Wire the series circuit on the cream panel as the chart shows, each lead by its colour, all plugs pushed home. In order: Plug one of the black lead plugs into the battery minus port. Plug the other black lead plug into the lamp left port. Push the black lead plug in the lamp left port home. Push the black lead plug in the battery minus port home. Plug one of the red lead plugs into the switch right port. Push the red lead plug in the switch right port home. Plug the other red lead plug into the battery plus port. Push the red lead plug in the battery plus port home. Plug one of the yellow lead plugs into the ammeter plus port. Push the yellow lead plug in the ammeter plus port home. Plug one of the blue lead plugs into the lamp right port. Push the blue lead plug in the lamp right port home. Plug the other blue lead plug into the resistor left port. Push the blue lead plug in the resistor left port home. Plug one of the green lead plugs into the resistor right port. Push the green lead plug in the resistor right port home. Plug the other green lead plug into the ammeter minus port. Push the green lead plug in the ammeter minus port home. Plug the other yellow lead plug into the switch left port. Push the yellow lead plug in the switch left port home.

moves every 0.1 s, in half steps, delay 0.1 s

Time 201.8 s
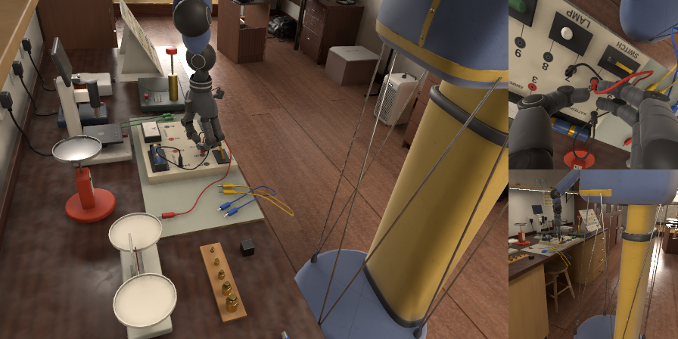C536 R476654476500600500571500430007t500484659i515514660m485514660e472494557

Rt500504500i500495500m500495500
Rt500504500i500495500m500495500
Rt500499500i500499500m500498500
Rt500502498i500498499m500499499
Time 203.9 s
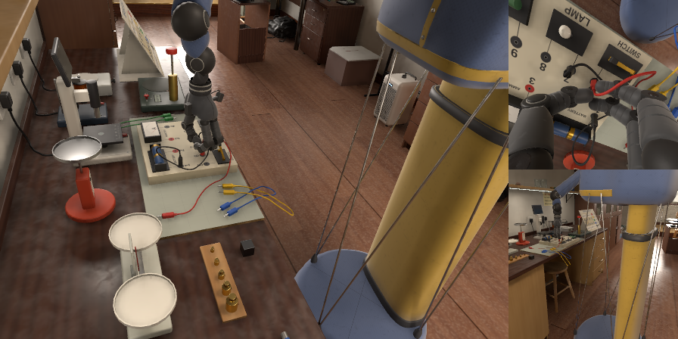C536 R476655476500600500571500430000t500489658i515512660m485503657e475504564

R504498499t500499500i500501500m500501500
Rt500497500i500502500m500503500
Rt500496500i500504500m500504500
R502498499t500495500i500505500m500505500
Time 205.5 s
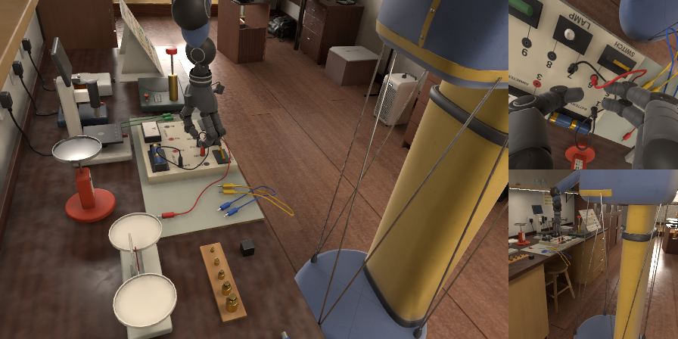C536 R474647474500600500571500430033t500471659i515527660m485527660e474498563

R485450438496514509500t500509500i500495500m500495500e489482468
R490454418493528519500t500508500i500488500m500488500e486492458
R493468400487540527500e486512448
R489490387478552533500t500502500i500495500m500495500e488538435
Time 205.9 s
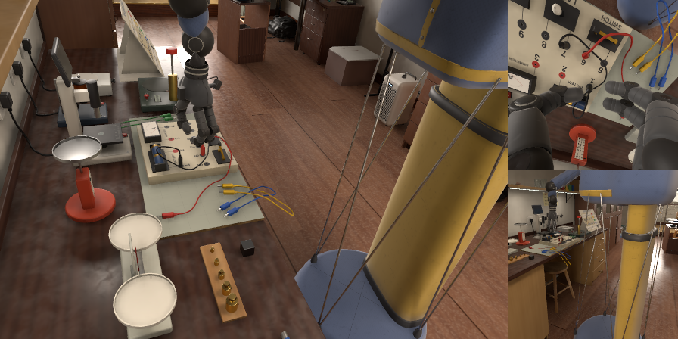C536 R471638459490599497560503420024t500476659i515522660m485522660e471496553

R486510381471558537500i500498500m500498500e490558428
R483526384465558539500t500502500i500499500m500499500e497578428
R482538389462554535500t500503500e504594432
R483552403463546531500t500501499i500497499m500498499e510602447
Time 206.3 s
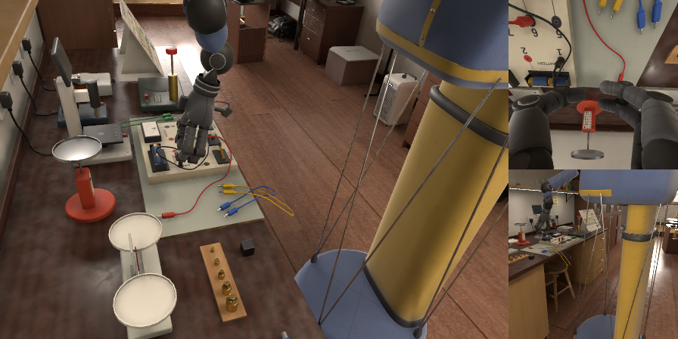C536 R466641435462592487523495403018t500478659i515519660m485519660e470511537

R486560419466538526500t500502500i500499500m500499500e515598458
R489556439474526520500e516578469
R494546456485514513500i500501500e510552476
R497526476m500501500
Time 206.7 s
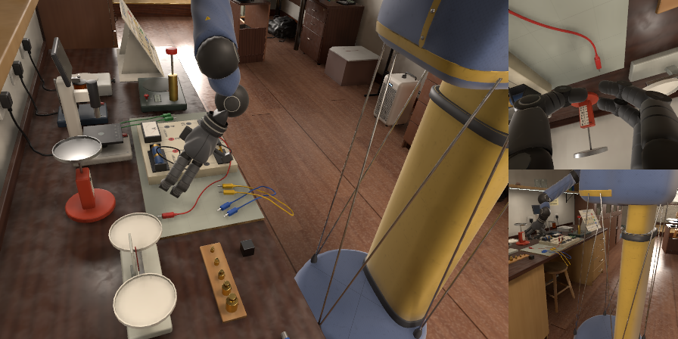C536 R463652419445581481501478403015t500480659i515517660m485518660e472527528

R502510491497500503500
hold
hold
hold
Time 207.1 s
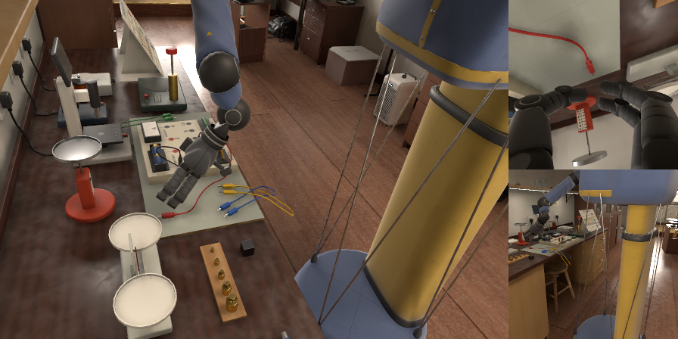C536 R462655417443580479501476403015t500480659i515518660m485518660e473528527

hold
R501498498
hold
R501498498
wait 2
R507518496500504500500
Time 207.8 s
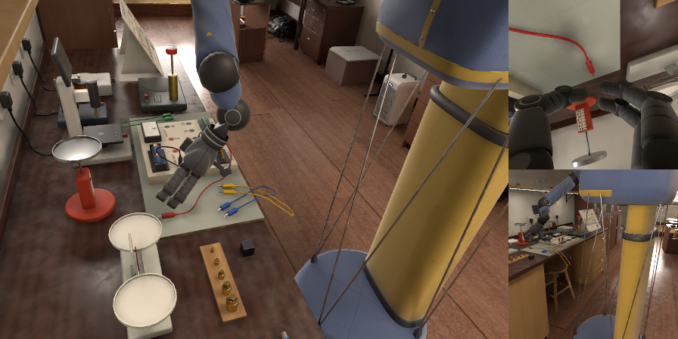C536 R462655417443580479501476403015t500480659i515518660m485518660e473528528

R509540495500508500500
R509552495500508500500e513538478
R503546495500506500500e509526479
R501536496500504500500e506518484
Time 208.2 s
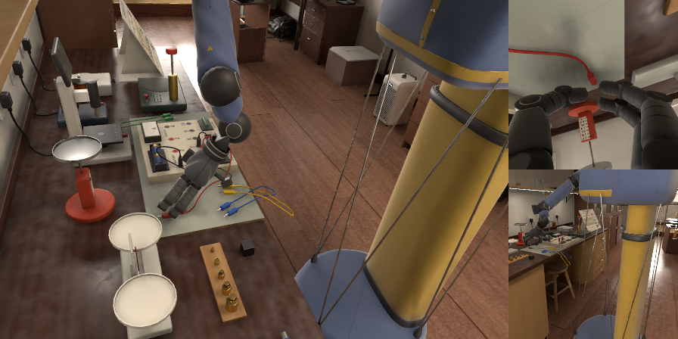C536 R463665416443580482496476403015t500480659i515518660m485518660e475535524

R497524497t500505499i500496500m500496500
R497510497i500495500m500495500
Rt500505500i500495500m500495500
Rt500504500i500495500m500495500
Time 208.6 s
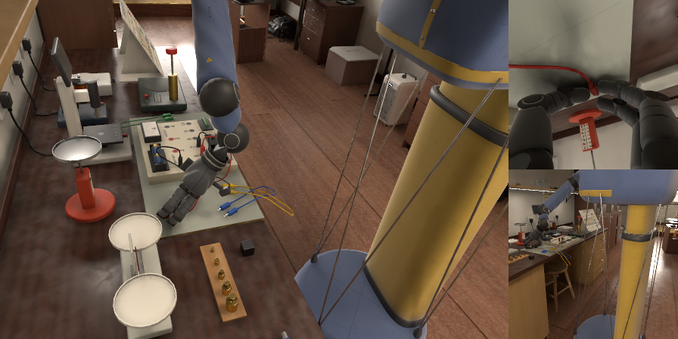C536 R462668415442580483495475403007t500485658i515515660m485514660e475537522

Rt500503500i500495500m500495500
Rt500504500i500495500m500495500
Rt500499499i500499499m500495500
Rt500505496i500494497m500497498
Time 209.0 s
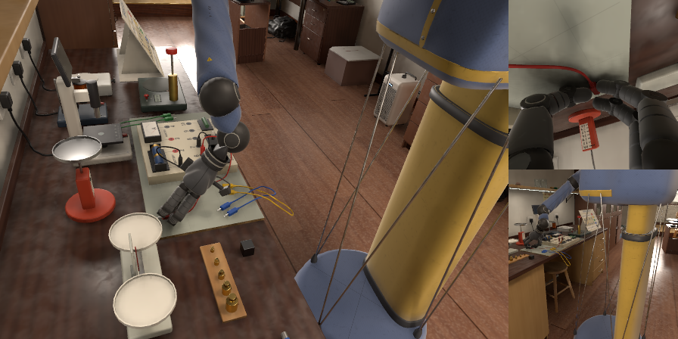C536 R462668415443580482495475403002t500486659i515514661m485509660e475536522

Rt500511492i500489494m500494495
Rt500516490i500485492m500491493
R502498499t500515490
R502492499t500516490i500483491m500494497
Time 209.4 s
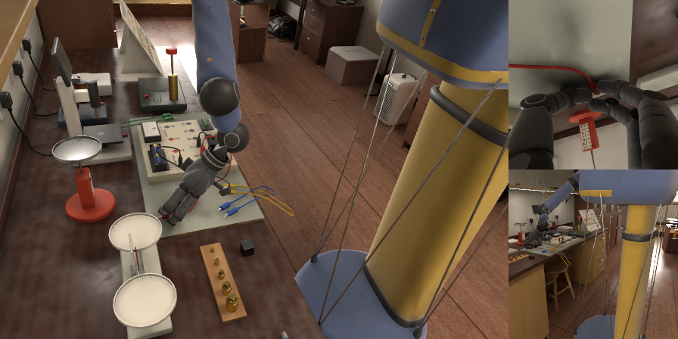C536 R462668416443580482495475403000t500488658i515515661m485501655e475536523

R502482499i500482491m500496499
R502472499t500514491
R501464498t500510493i500484492m500499500
R503456497t500507496i500487494m500502502e493482506
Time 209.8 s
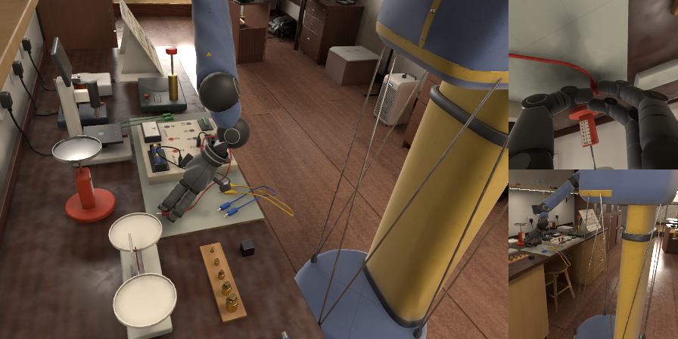C536 R462663416443580482496475403000t500489659i515515662m485501656e475535524

R501454498t500506496
R501470498t500507495i500487493m500501500
R502488499t500507495i500488494m500501500
hold
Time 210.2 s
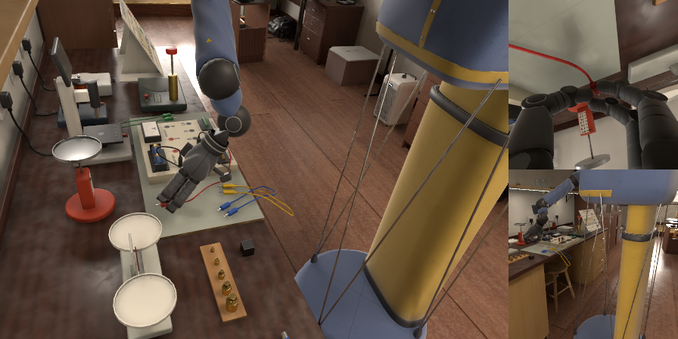C536 R462657416443580482495475403000t500488659i515515662m485503657e474533525

R502498499
R502494501
R502470508496504499500
R501440518486512495500e497478555
R501412533470526488500e502472597
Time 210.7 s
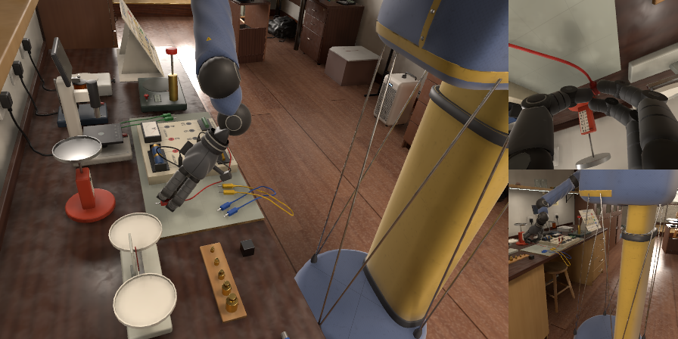C536 R462654417443580482493473404000t500488659i515515662m485503657e474531531

R500402546455536481500t500509495i500487493m500499500e510466634
R498416559450540477500t500510493i500485492m500498499e520464648
R497438565450540477500t500512492i500484491m500497498e533474655
R498458569451540474500t500514491i500482490m500495498e548492659
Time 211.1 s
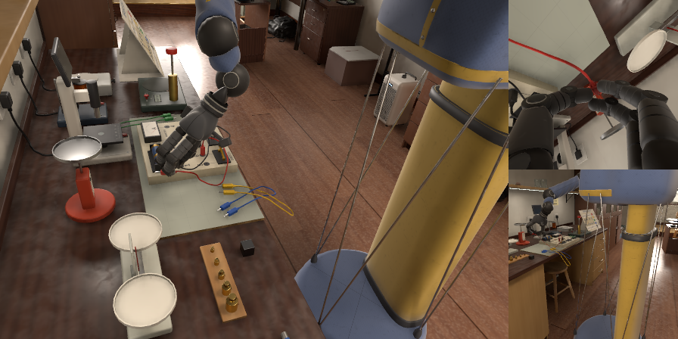C536 R462636427447580472465449421000t500488659i515515662m485502656e477525559

R498476575450540470500t500515490i500481489m500495497e566504662
R496490582450540468500t500515489i500481488m500495497e579510659
R495496588449544464500t500516489i500479488m500494497e590512662
R495496595445548459500e601510655
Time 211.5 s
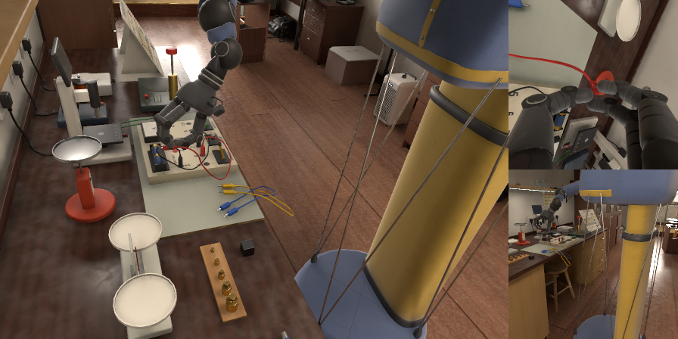C536 R461633444454579460433439457000t500488659i515515662m485501656e492526590

R493498602442550454500e608500649
R494498605441550450500e610490636
R494500612441550446500e608482622
R493504616444548441500e604480606
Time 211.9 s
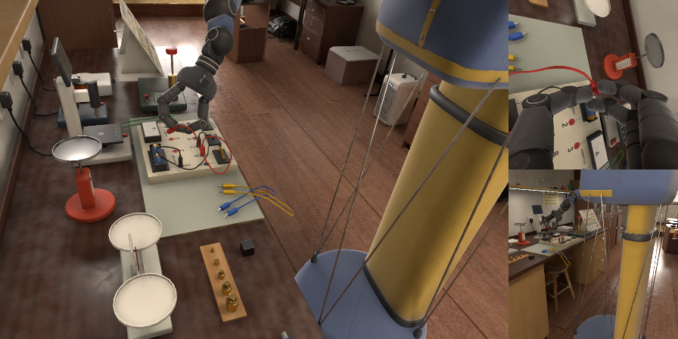C536 R460632465462574445409460508000t500488659i515515662m485500656e513524617

R492526600449544442500e583492577
R493556566456538448500e551518536
R495578528465530456500e522538504
R498578499474522466500e502548483
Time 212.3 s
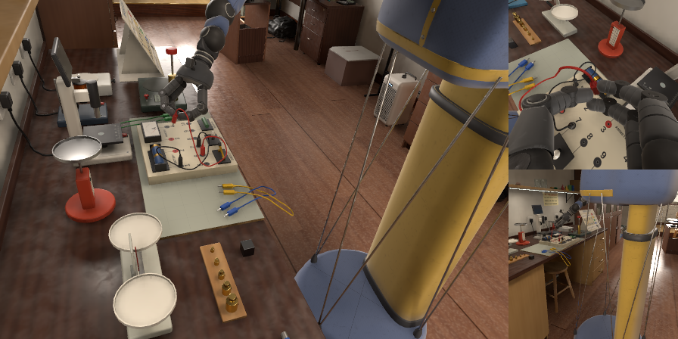C536 R458640482471567431410506544000t500489659i515515662m485500656e524527626

R500564484483514478500e491544475
R502550483
R504532491t500515491m500496497
R503512497t500512493i500482490m500498499
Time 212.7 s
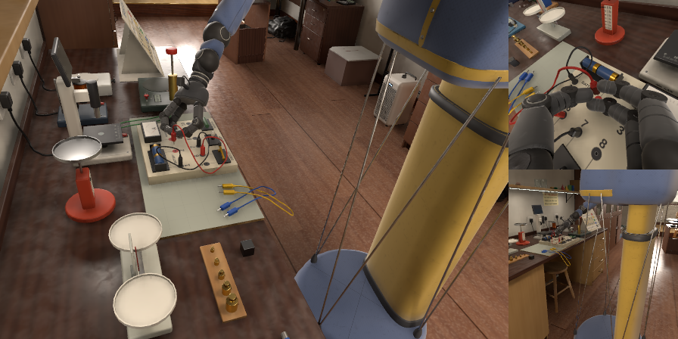C536 R458653480474563427416523550000t500489659i515515662m485500656e522534621

Rt500508496i500485492m500501501
Rm500501500
Ri500486492
Rt500509494
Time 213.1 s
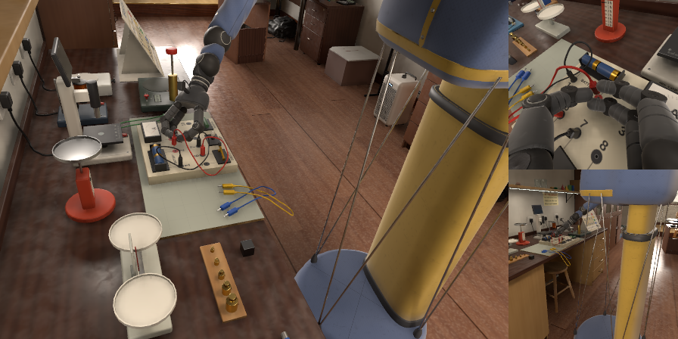C536 R458654480474563427416522550000t500488661i515514662m485501657e522534621

R501498498
R504504499
R508510498
R508510498
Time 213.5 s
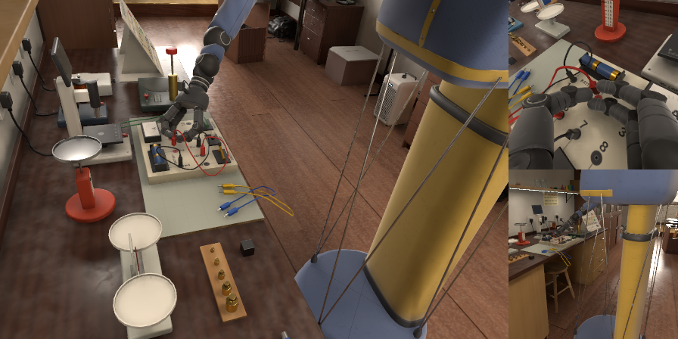C536 R458655480474563427416522550000t500488661i515514662m485502657e522535621

R504506499
R502502499
R501502498
R501502498
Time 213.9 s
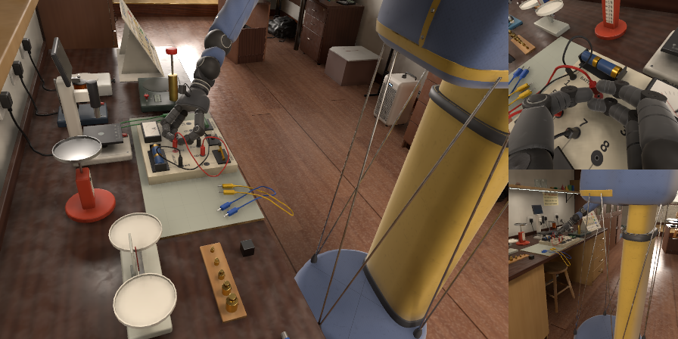C536 R459657480474563427416522550000t500488661i515514662m485502657e522536620

R502504499t500510493m500499499
R502504501t500512492i500485492m500498499
R502506501t500514491i500484492m500497498
R501506504502500499500t500516489i500483491m500496497
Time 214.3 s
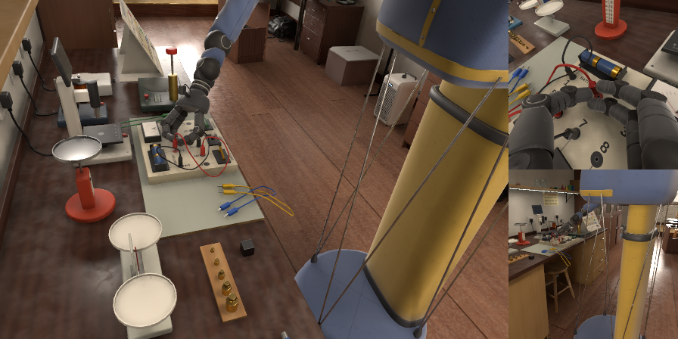C536 R458657480473563427416522550000t500487661i515513661m485501657e522536620

R501506504504500499500t500517488i500482491m500495497
R500504506508502498500t500519486i500481490m500494496
R499500504510502497500t500517488i500482490m500495497
R501502502512500497500t500518487i500480489m500495496
